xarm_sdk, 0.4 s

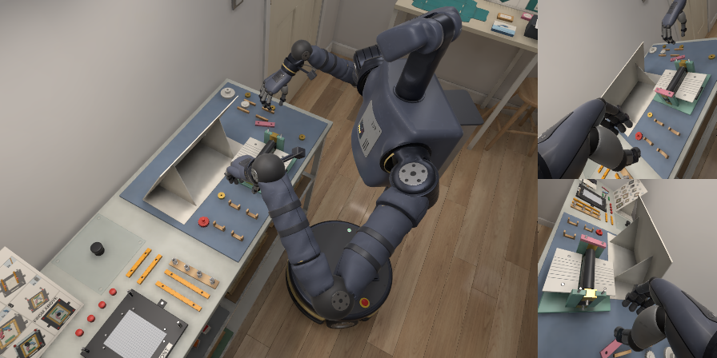R 349 -335 200, 0 2 -100, 90 44 1, 34, tips 15 22 125, 21 72 126, 3 72 126, -13 72 122, -27 74 109. L 462 118 342, 0 0 -100, -50 87 0, 34, tips 15 -23 125, 21 -72 125, 4 -71 126, -12 -72 122, -27 -74 109. Base. Camera 476 699 1194, -7 -57 -82, -100 7 4
right.set_servo_cartesian([349.2, -335.3, 199.6, 179.7, -0.8, 116.1])
right.set_gripper_position(304)
right.move_thumb(15.1, 22.4, 124.6)
right.move_index(21.0, 71.7, 125.8)
right.move_middle(3.4, 71.8, 125.9)
right.move_ring(-12.9, 71.5, 121.7)
right.move_little(-27.1, 73.6, 109.5)
left.set_servo_cartesian([461.7, 117.8, 341.9, 179.9, 0.0, -150.2])
left.set_gripper_position(297)
left.move_thumb(15.3, -23.0, 124.9)
left.move_index(21.3, -71.6, 125.3)
left.move_middle(3.8, -71.3, 125.6)
left.move_ring(-12.3, -72.1, 121.8)
left.move_little(-27.3, -74.0, 109.5)
base.move(0.0, 0.0, 0.0)

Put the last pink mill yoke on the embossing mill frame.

right.set_servo_cartesian([349.0, -335.0, 199.9, 179.7, -0.8, 116.1])
right.set_gripper_position(308)
right.move_thumb(15.3, 22.4, 124.6)
right.move_index(20.9, 71.7, 125.8)
right.move_middle(3.5, 71.8, 125.9)
right.move_ring(-12.8, 71.6, 121.7)
right.move_little(-27.1, 73.8, 109.5)
left.set_servo_cartesian([461.2, 118.6, 341.9, 180.0, 0.0, -150.2])
left.set_gripper_position(302)
left.move_thumb(15.4, -23.2, 124.9)
left.move_middle(3.8, -72.0, 125.6)
left.move_ring(-12.3, -72.0, 121.8)
left.move_little(-27.3, -73.8, 109.5)
base.move(0.1, 0.0, -11.8)
